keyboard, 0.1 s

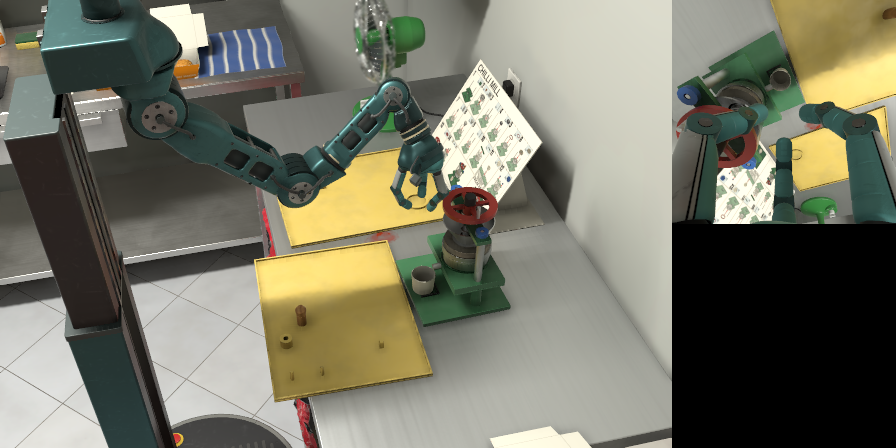R 135 1060 1332, 1 100 0, -75 0 67, 37, tips 0 -27 153, 23 13 152, -23 13 152. Base. Camera 1356, -3 64 77, 100 4 0

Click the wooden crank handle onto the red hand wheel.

> a18 f13 s5 e2
